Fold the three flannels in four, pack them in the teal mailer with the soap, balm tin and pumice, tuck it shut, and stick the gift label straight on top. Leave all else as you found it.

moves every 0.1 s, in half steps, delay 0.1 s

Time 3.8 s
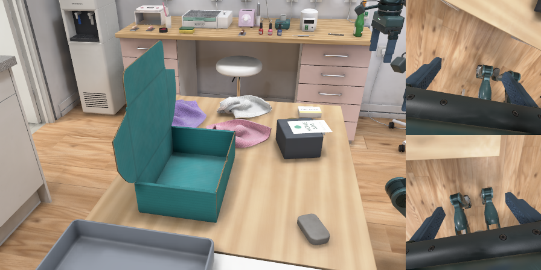C529 R637597537501600500503500600110e670554603 L617601434500600500504500600110e685559404

hold
B501501500
B503504498
B507509496
B511514494
B514518493
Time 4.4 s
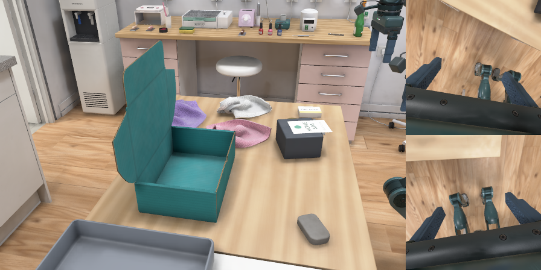C529 R636597536501600500504500600110e669554602 L615601433500600500504500600110e683559402

B517522491
B520526490
B522529489
B524531488
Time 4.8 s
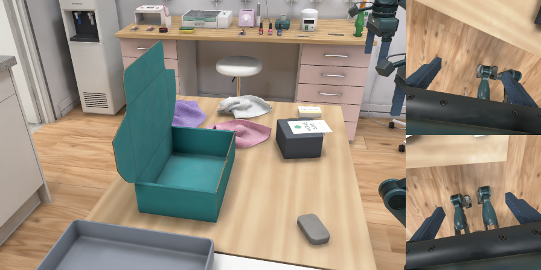C529 R628597529501600500507500600110e662555592 L604601427500600500507500600110e669559392

B526533486
B528536485
B529537485
B530538485
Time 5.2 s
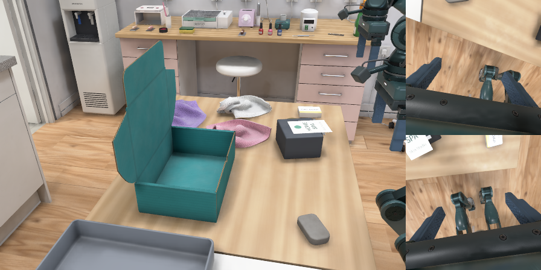C529 R618597520501600500510500599110e655555584 L590601419500600500511500599110e656559384

B530538485
B529537485
B528536485
B527535486
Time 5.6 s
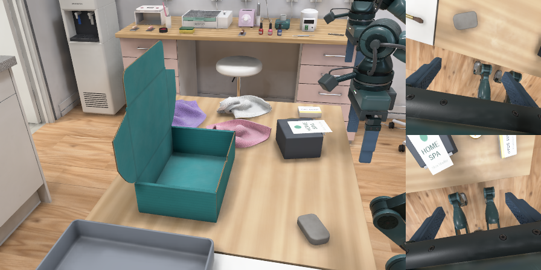C529 R604597510501600500515500599110e645555572 L573601410500600500515500599110e636559372

B526533487
B524530488
B522527489
B519524490
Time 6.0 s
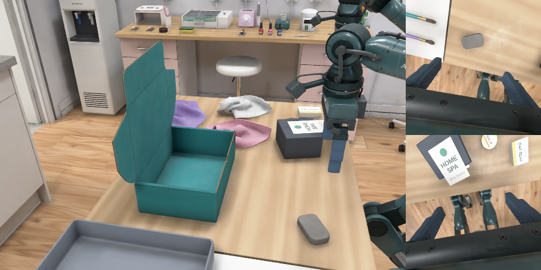C529 R591597501501600500519500598110e634555560 L555601402501600500520499598110e615559361

B516520491
B512516493
B509512495
B505507497
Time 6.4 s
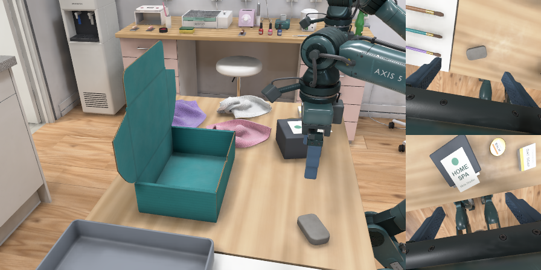C529 R585597497501600500521500598110e629554556 L546601399501600500522499598110e607559357

hold
hold
hold
hold
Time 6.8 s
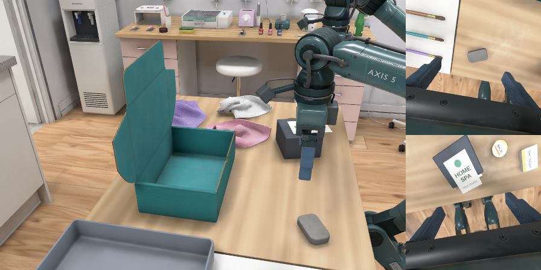C529 R584597496501600500522500598110e628554555 L545601399500600500523500597110e605559356

hold
hold
B504500500
B515501500
B530503500
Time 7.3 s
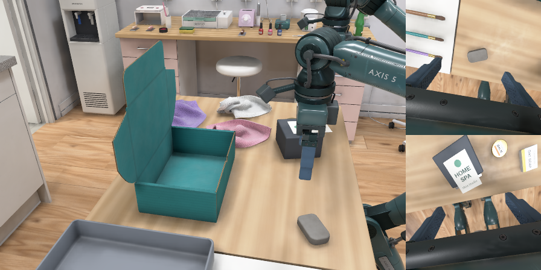C529 R583597496501600500522500598110e628555555 L544601399500600500523500597110e605559356

B544505500
B553505500
B557505500
B554505500
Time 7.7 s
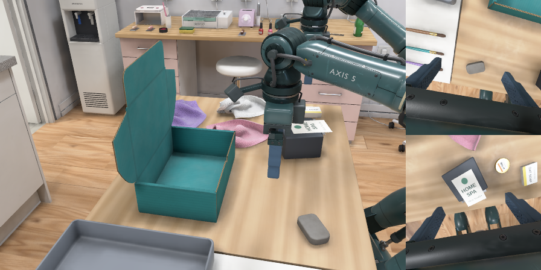C529 R566597498501600500522500598110e611554557 L528601401500600500523500597110e588559358

B546504500
B534503500
B519502500
hold
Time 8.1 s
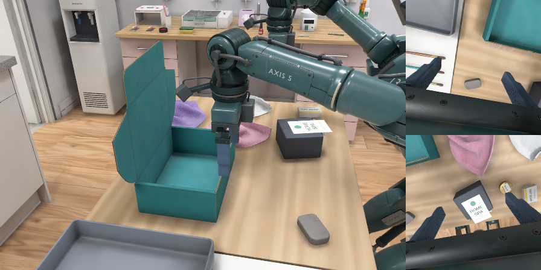C529 R545597501501600500522500598110e589555560 L506601404501600500523500597110e566559361

hold
hold
hold
hold
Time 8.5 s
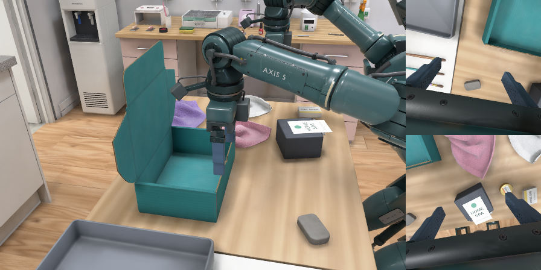C529 R545597501501600500522500598110e590554560 L506601404500600500523500597110e567559361

hold
R480510513499496503493 L506500515
R460522527500490504486 L513502532
R451530536500488504500 L519504547
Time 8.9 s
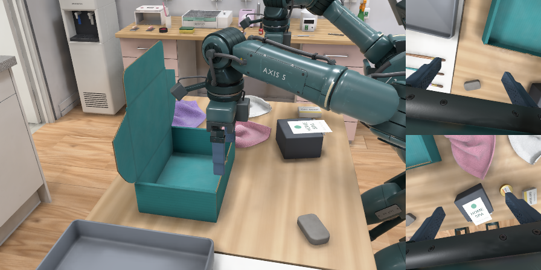C529 R542598503500600500520500598103e589557561 L507601406500600501522499597110e566559362

R448532538501488506490 L525504553
R446534539499486507500 L526504559
R444536540499486507493 L526504563e495482523
R442538539499486507500 L527506565e492480527
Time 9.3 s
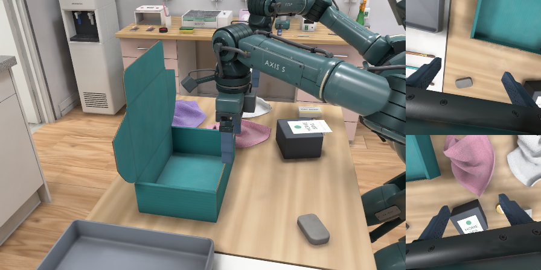C529 R532604509496600500511501599088e587561562 L511602416500600500522500597110e565557364

R443538538501488506493 L529506569500500500491e491482530
R444538535501488506500 L529508573501504502500e488486532
R448540533499486507493 L527510579503508501484e486486537
R451540532499488507500 L529510585504514503500e486486540
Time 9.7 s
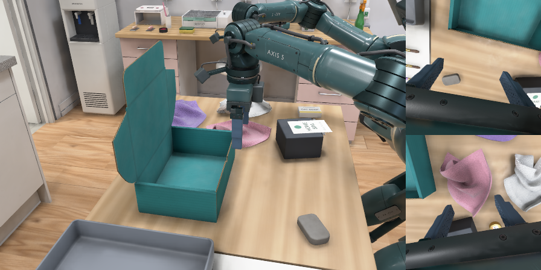C529 R519614519491600499500501600070e584569563 L518604432500600500524500597097e562553373

R456540529501490506492 L531512590505520504490e484488545
R461538521501490506500 L533514594506526506500e483490548
R466538517500492504497 L533516596506528506490e482492554
R471536514500492504500 L535518600504532507500e481492561
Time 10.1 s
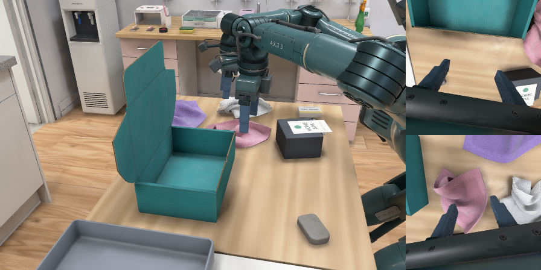C529 R511621524488599498493501600059e582573563 L524606449497600503537498593083e560551380

R476538511500494504496 L535518600505532509490e482494563
R477538508500494504500 L533520596507530508500e485498563
R479540507502494504497 L530520591506528506490e486502565
R482538508502496504500 L527522586505524504500e487504564
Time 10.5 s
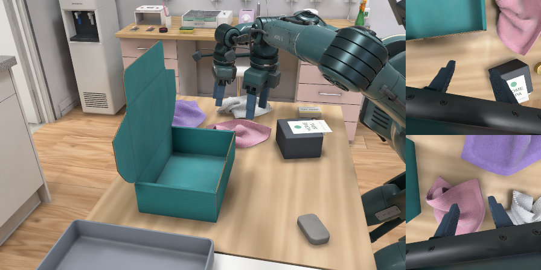C529 R505629526485599497488501599052e580577563 L531610470493599507557498582064e556549394

R483534507499496503497 L526524580503520505500e489504563
R489530504 L525526573503516505500e493506561
R492526502501498502500 L522530568502512504496e494510560
R496514500501498502500 L518536566502510504500e494514560
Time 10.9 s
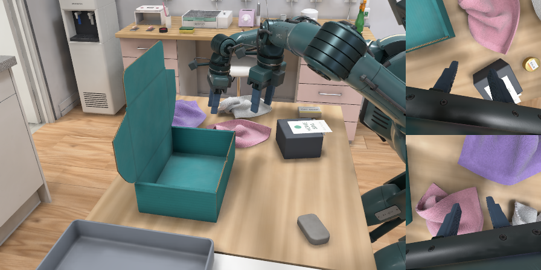C529 R501637527483599497485501599046e578581562 L537615488491599511569499572055e554550408

R498504501 L520542565501510502500e495516562
L519544563501508502500
R500500500 L518544561502508504496
L516544553502508504500
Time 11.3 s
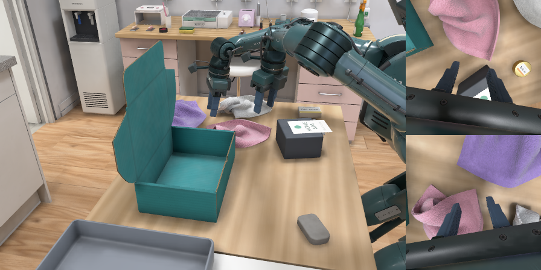C529 R501639528483598497484500599046e578582562 L541624502490599512574500567051e553554422

L514542547503506501500
L512540539
L509532529501502502500e505514534
L504518516e506504519
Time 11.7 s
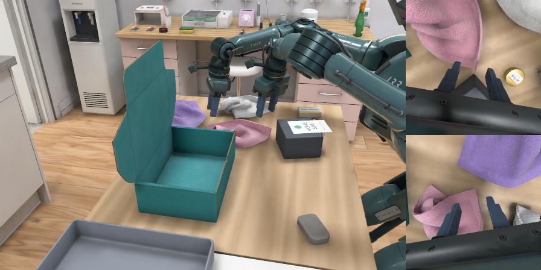C529 R501639527483598497484500599046e578582562 L544633512490599513577499564047e552559432

L501504506500502500497
L500500500
hold
hold
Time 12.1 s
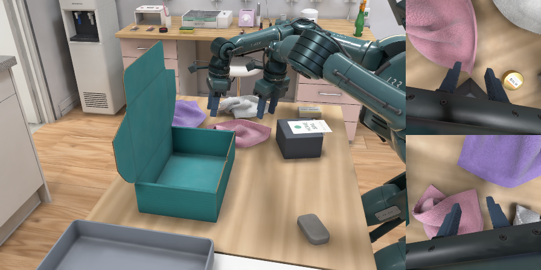C529 R501639527483598497484500599046e578582562 L545636514489599513578500563044e553560434

hold
R500516500 L499518498
R500532500 L499536498
R500542500 L497546499
R500542500 L498544501
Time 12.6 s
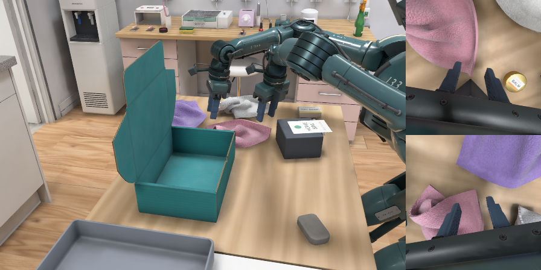C529 R501642527483598497484500599046e578584562 L545639514489599513578500563044e552562435

R500538500 L499542498e498512508
R500532500 L499536498
R500526500 L500526500
R500520500 L500520500
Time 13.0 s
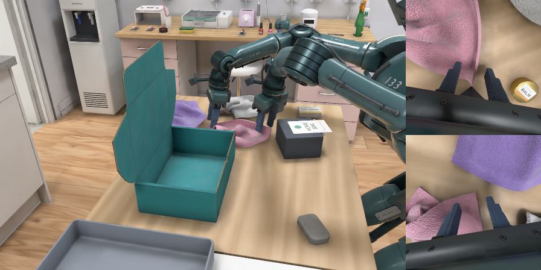C529 R501651527483598497484500599046e577588562 L544649514489599513578500563044e551566437

R500514500 L500514500
R500510500 L500510500
R500508500 L500506500
hold
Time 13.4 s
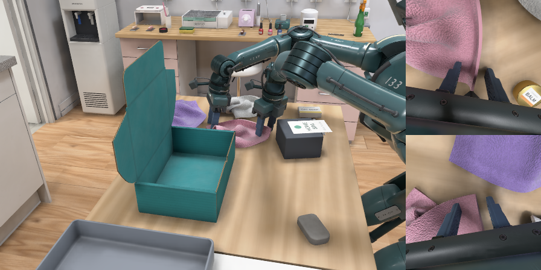C529 R501653527482598497484500599046e577589563 L545651514489599513578500563044e551567437

hold
R500508500502500499492 L498500501500500500493
hold
hold
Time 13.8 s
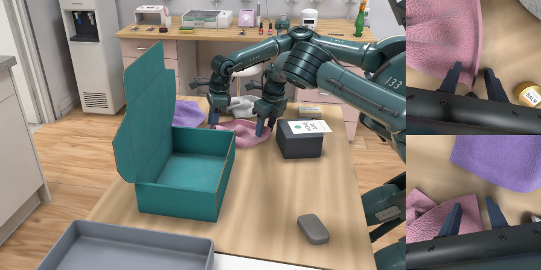C529 R501653527483598497484501599038e577589562 L544652514489599513578500563037e551567437

hold
R500508504500500500492 L500500500500500500493
hold
hold
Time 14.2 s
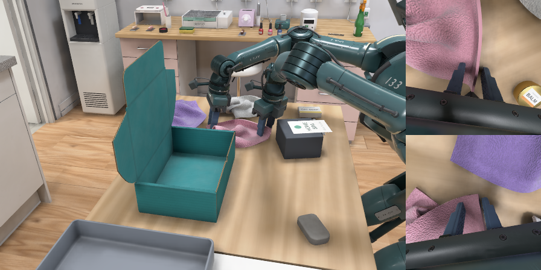C529 R501653527483598496484501599031e577589562 L545652514489599513578500563030e551567437

hold
R500508504502500499490 L498500501500500500493
R500508504502500499490
L500502500
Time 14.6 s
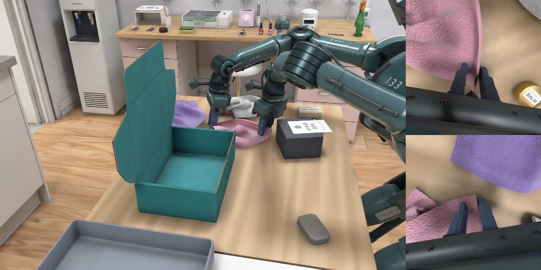C529 R501653527482598496484501599021e577589563 L544651514489598513578500563023e551567437

hold
R501508502502500499492 L500502500500500500492
hold
hold
hold
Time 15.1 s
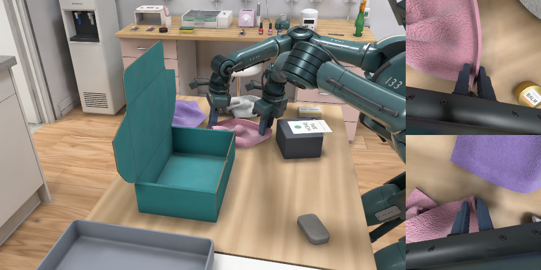C529 R501653527483598496484501599015e577589563 L545652514489598513578500563015e551567437

R500508504502500499493 L498500501500500500493
hold
R501508502502500499500
L500500500500500500503
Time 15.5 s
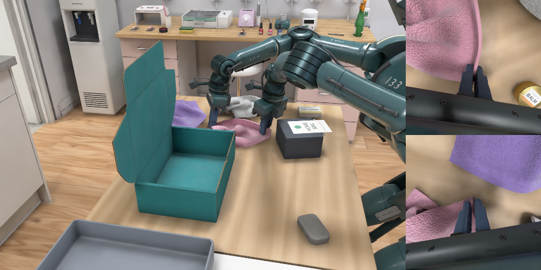C529 R501653527483598496484501599008e577589563 L544652514489598514578500563006e551567437

L500500500500500500495
hold
hold
hold
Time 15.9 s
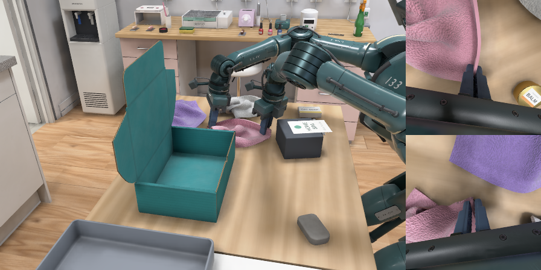C529 R501653527483598496484501599008e577589562 L545652514489598514578500563003e551567437

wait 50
R501506502e499494498 L500498500
R501496502e499482498 L500488500e500486500
R500480500e499472498 L498474501e500472500
R502462499e500460500 L500460500e500460500
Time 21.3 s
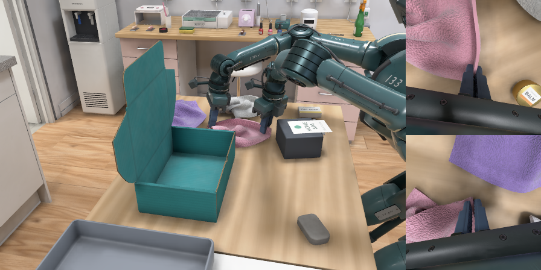C529 R501652528483598497484500599006e577587562 L545650514489598513578500563003e551566437

R502448499500500500495e500452500 L500448500e502452499
R500446500e500452500 L500446500e501452497
R500450500e500454500 L500450500e499454498
R500456500e500456500 L500456500e500456500
